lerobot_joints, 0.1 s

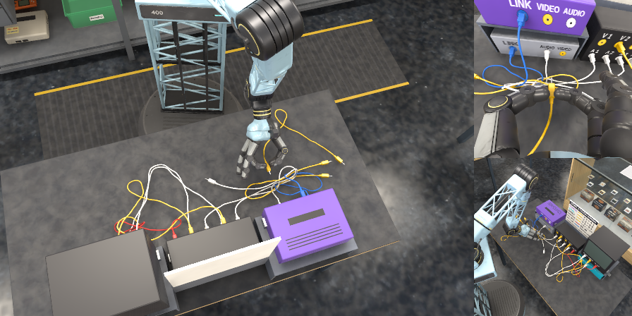R joints -29 68 14 130 28 -72 78, 552 317 94, 76 15 -64, 27 -96 10, 6, tips 0 -18 157, 30 94 176, 0 11 160, -30 94 177. Torso joints 765. Base. Camera 1095 138 1374, -41 5 -91, 0 100 6
{"j1.pos": -29.4, "j2.pos": 68.2, "j3.pos": 14.1, "j4.pos": 129.6, "j5.pos": 27.7, "j6.pos": -71.9, "j7.pos": 77.9, "grip.pos": 4, "thumb_x.pos": 0.0, "thumb_y.pos": -17.7, "thumb_z.pos": 157.5, "index_x.pos": 30.3, "index_y.pos": 94.4, "index_z.pos": 176.4, "middle_x.pos": 0.0, "middle_y.pos": 11.4, "middle_z.pos": 160.0, "ring_x.pos": -30.3, "ring_y.pos": 94.3, "ring_z.pos": 176.6, "t1.pos": 765.4, "forward.pos": 0.0, "left.pos": 0.0, "turn_left.pos": 0.0}

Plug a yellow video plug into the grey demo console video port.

{"j1.pos": -25.4, "j2.pos": 68.8, "j3.pos": 11.1, "j4.pos": 126.4, "j5.pos": 22.3, "j6.pos": -68.3, "j7.pos": 77.3, "grip.pos": 0, "thumb_x.pos": 0.0, "thumb_y.pos": -4.7, "thumb_z.pos": 150.5, "index_x.pos": 30.3, "index_y.pos": 87.4, "index_z.pos": 179.5, "middle_x.pos": 0.0, "middle_y.pos": -10.6, "middle_z.pos": 145.0, "ring_x.pos": -30.3, "ring_y.pos": 87.3, "ring_z.pos": 179.6, "t1.pos": 764.6, "forward.pos": 0.0, "left.pos": 0.0, "turn_left.pos": 0.0}
